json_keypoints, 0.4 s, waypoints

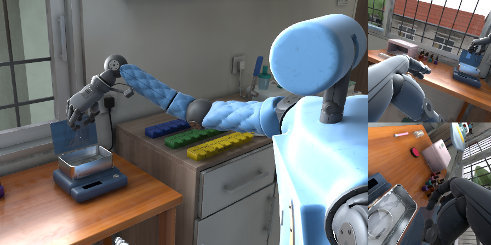R 722 -465 907, 26 -23 -94, 66 75 0, 6, tips 17 31 108, 25 62 109, 6 44 75, -13 40 66. L 448 42 841, 4 -86 -51, -96 10 -25, 96, tips 17 13 122, 29 -106 123, 6 -107 125, -18 -107 121. Camera 356 688 1381, 3 -93 -36, -100 -5 4
{"right": {"points": [690.9, -437.0, 1019.6, 713.4, -474.4, 907.1, 730.3, -455.3, 907.0], "thumb": [17.2, 30.8, 108.0], "index": [25.3, 61.9, 109.2], "middle": [5.6, 43.7, 75.1], "ring": [-13.1, 40.3, 66.4]}, "left": {"points": [443.0, 144.9, 901.9, 392.6, 47.5, 826.2, 504.2, 36.0, 855.5], "thumb": [16.8, 12.6, 122.0], "index": [29.1, -106.0, 123.5], "middle": [5.6, -106.9, 124.6], "ring": [-18.0, -107.0, 121.0]}}

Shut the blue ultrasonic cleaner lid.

{"right": {"points": [716.1, -468.4, 1052.5, 750.8, -520.0, 949.0, 768.5, -501.7, 948.9], "thumb": [17.3, 30.2, 107.4], "index": [25.5, 62.5, 109.5], "middle": [5.6, 43.8, 74.5], "ring": [-13.2, 40.6, 66.3]}}
